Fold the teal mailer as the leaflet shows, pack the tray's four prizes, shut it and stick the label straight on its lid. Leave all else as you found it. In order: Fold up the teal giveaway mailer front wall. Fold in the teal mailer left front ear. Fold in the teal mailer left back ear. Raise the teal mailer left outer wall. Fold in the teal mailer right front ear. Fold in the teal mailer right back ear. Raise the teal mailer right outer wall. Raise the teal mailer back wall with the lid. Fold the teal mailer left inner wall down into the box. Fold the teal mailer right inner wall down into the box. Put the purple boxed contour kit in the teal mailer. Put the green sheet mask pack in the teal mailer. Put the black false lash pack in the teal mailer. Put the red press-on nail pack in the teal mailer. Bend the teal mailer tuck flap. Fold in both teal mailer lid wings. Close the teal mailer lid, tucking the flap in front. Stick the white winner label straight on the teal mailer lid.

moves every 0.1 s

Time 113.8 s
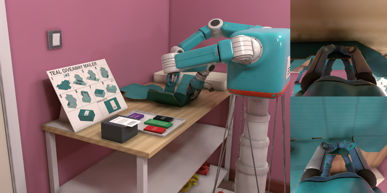C516 R542620740483598507474489596000t500494622i507500623m500507623r493500622e611532753 L565623678466592521518528406001t500507622i507500622m500493622r494500623e533565615

R509497492509501514500 L493501503492500485500t499473479m498539454
R510498491509500514500 L493501503492499486500t499473479m498539454r540501458
R511499491509500514500e502481495 L493502503492499486500t499473479m498539454
R512500491508500514500e504495503 L493502503492500485500t499473478i461501453m498539453r540501457
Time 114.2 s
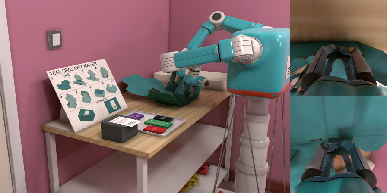C516 R546619739462590521479470593000t500494622i507500623m500507623r493500622e612521751 L562622679486598510523513403001t500507622i507500622m500493622r494500623e532562613

R512501491508500514500e505507509 L493502503492500485500t499473479i461501453m498539454r540501457
R510502491509500515500e506518514 L493503503493499487500t499473479i461501453m498539454r540501457
R509501492509500515500e505525514 L496503502496499492500t499473479i461501453m498539454r540501457
R509501492509500515500e505526513 Lt499473479i461501453m498539454r540501457
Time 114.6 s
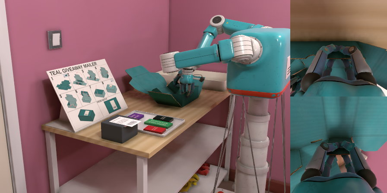C516 R549620736444577532488454588000t500494622i507500623m500507623r493500622e615527756 L560621680500600501523501403000t500507622i507500622m500493622r493500623e532562613

R505500494505500509500e502517506 Lt499473479i461501453m498539454r540501457
Re501508503 L500503499500499499500t499473479i461501453m498539454r540501457
R500499497500499501500 Lt499473479i461501453m498539454r540501457
Lt499473479i461501453m498539454
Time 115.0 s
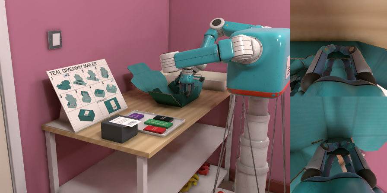C516 R550620736440572534491451587000t500494622i507500623m500507623r493500622e616531758 L560621680501600501523501403000t500507622i507500622m500493622r493500623e532562612

Lt499473479i461501453m498539454
R501500498500500501500t501527477i461500459m501462461r535500464 Lt499474479i461501453m498539454
R504502496502500503500t501522484i466500470m502467472r530500474 Lt499474479i461501453m498539454
R508504494503499505500t501518488i471500477m502472479r525500481e500515502 Lt499474479i461501453m498539453r540501457
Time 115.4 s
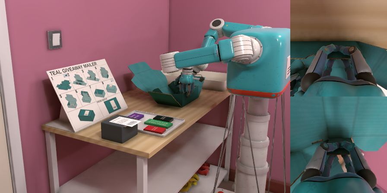C516 R551620735438570536492449586000t500493622i507500623m500507623r493500622e615532758 L560621680501600502523501403000t500507622i507500622m500493622r493500623e532562612

R510506493503499505500t501515491i475500482m502476483r521500485e502519506 Lt499474479i461501453m498539453r540501457
R511507493502500504500t501513492i477500485m503479486r518500488e503520505 Lt499474479i461501453m498539453r540501457
R511509493501500502500t501512493i480500487m503481488r516500490e503518505 Lt499474479i461501453m498539453r540501457
R510510493501500501500t501511494i481500488m503482489r514500491e502519503 Lt499474479i461501453m498539453r540501457
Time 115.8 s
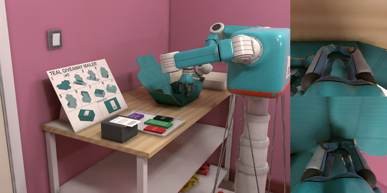C516 R554621733433564538496446584002t500493623i507500623m500508623r492500622e617539761 L560621680501600502523502403001t500507622i507500622m500493622r493500623e532562613

R510512494t501510494i482500489m503483490r513500492e503518504 Lt499474479i461501453m498539453r540501457
R509512496t501510494i483500490m503484491r512500492e504517504 L500503500t499474479i461501453m498539453r540501457
R509513496t501509494i484500490m503485491e504518503 Lt499474479i461501453m498539453r540501457
R507513497t501509495m503485492r511500493e504517503 Lt499474479i461501453m498539453r540501457
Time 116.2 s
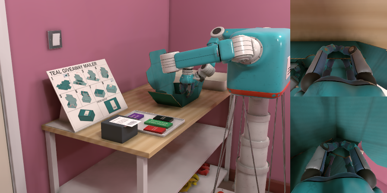C516 R557624731433563538496446584002t500493623i507500623m500508623r492500622e618545762 L560621680500600502523501403001t500507622i507500622m500493622r493500623e532562613

R505512498t501509495i485500491m503486492e503517501 Lt499474479i461501453m498539453r540501457
R504512498t501509495m503486492e503514502 Lt499474479i461501453m498539453r540501457
R503510499t501509495m503486493e504515502 Lt499474479i461501453m498539453r540501457
R503511500i486500492m500485492r512500493e505515503 Lt499474479i461501453m498539453r540501457
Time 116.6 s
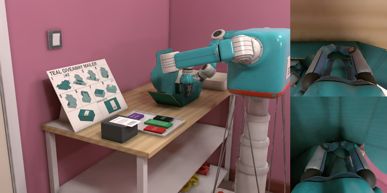C516 R558626730433564538496446584002t500493623i507500623m500508623r492500622e620549763 L560621680500600502523502403001t500507622i507500622m500493622r493500623e532563613

Lt499474479i461501453m498539453r540501457
Lt499474479i461501453m498539453r540501457
Lt499474479i461501453m498539453r540501457
Lt499474479i461501453m498539453r540501457
Lt499479485i466501467m498533467r534501470
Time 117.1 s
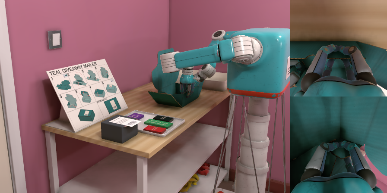C516 R559626730434565537495447585002t500493623i507500623m500508623r492500622e621550764 L560621680500600502523502403001t500507623i508500623m500493622r493500623e532563613

Lt500492496i486500491m499514491r514500492
Lt500501500i501500500m500499500r499500500
Lt500502500i502500500m500498500r498500500
Lt500503500i503500500m500497500r497500500
Lt500504500i504500500m500496500r496500500
Lt500513500i513500500m500487500r486500499
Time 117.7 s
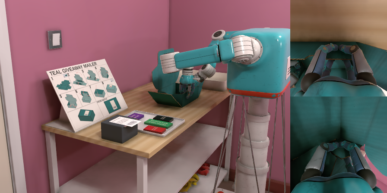C516 R559626730434565537495447585002t500493623i507500623m500508623r492500622e621550764 L560622680501600501524501403007t500510623i510500623m500490622r490500624e532563613

R502509500502500501500 Lt500524499i524500499m500476499r475500498
Lt500527500i527500500m500473500r472500499
Lt500526500i528500500m500472501r472500500
Lt500524501i526500501m500473501r474500501
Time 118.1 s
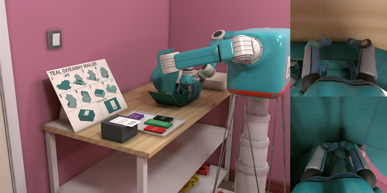C516 R559626730434565537495447585002t500493623i507500623m500508623r492500622e621550764 L560622680501600501524501403061t500539623i536500623m500464623r463500623e532563612

Lt500516500m500481500
hold
hold
hold
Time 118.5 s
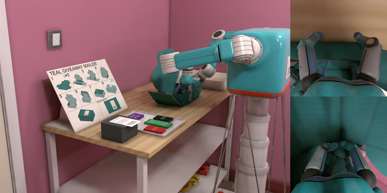C516 R559626730434565537495447585002t500493623i507500623m500508623r492500622e621550764 L560622680501600502524501403095t500554623i554500624m500446623r446500623e532563612

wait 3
L500498500
L500491500
L499482501499500500500
L499474502
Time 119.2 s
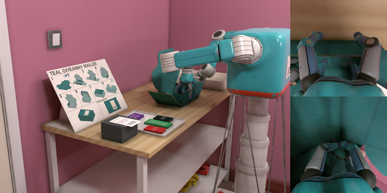C516 R559626730434565537495447585002t500493623i507500623m500508623r492500622e621550764 L560620680501600501524501403096t500554623i554500624m500445623r446500623e531561613

R502509501 L498469501499500500500
L491468494
L483470487
L475479479
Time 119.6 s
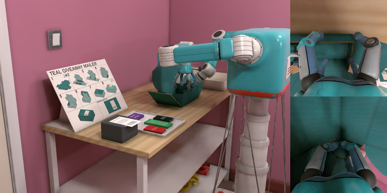C516 R559626730434565537495447585002t500493623i507500623m500508623r492500622e621550764 L557607679501600500524500403096t500554623i554500623m500445623r446500623e529554610

L469489473501500500500
L467494471
L467494471501500501500
L467493471502500501500
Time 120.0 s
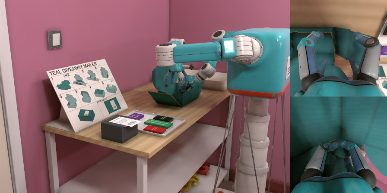C516 R559626730434565537495447585002t500493623i507500623m500508623r492500622e621550764 L542601665500600502524502403096t500554623i554500623m500445623r446500623e525551593

L467494470502500501500
L467493471
L468494471501500501500e502491465
L468494472502500501500e503489468
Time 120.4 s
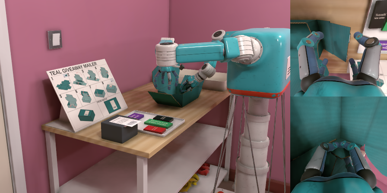C516 R559626730434565537495447585002t500493623i507500623m500508623r492500622e621550764 L527599652499600505524505403096t500554623i554500623m500445623r446500623e525548577

L471495474e504493472
L476499476501500500500
L480503477
L485507480
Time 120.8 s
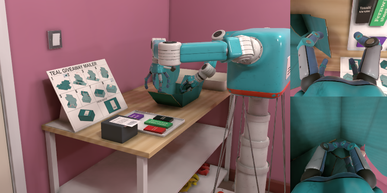C516 R559626730434565537495447585002t500492623i507500623m500508623r492500622e621550764 L516599641499600507524507403096t500554623i554500623m500445623r446500623e527546565

L489507484
L495504491
hold
hold
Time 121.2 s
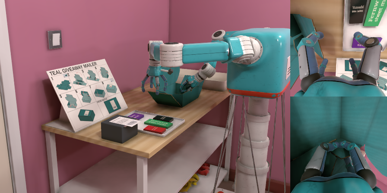C516 R559626730434566537495447585002t500492623i507500623m500508623r492500622e621550764 L513601637498600507524507403096t500554623i554500623m500445623r446500623e528546562

hold
hold
hold
L499500501
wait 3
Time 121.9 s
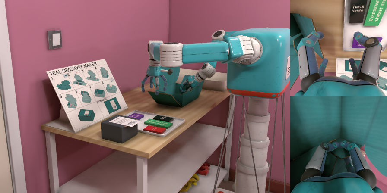C516 R559626730434566537495447585002t500492623i507500623m500508623r492500622e621550764 L513601637498600507524507403096t500554623i554500623m500445623r446500623e528546562

L500509500
L500519501
L500523502
L502521504
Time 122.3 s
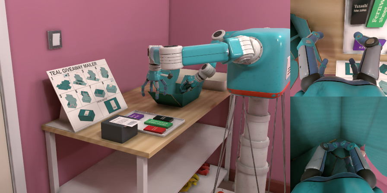C516 R559626730434566537495447585002t500492623i507500623m500508623r492500622e621550764 L513608638498600507524507403096t500554623i554500623m500445623r446500623e528550563

L508511513502500499500
L513499523504500498500
L515489526508500496500
L514485525510500494500
